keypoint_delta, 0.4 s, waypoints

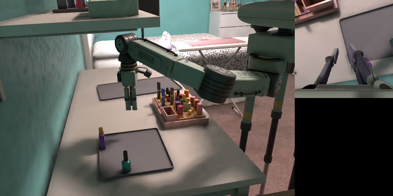R -79 406 896, 1 100 1, -7 1 -100, 31. Base. Camera 1344, -2 39 92, 100 4 0

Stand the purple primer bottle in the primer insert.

R385521390498501499498500499 B500500500
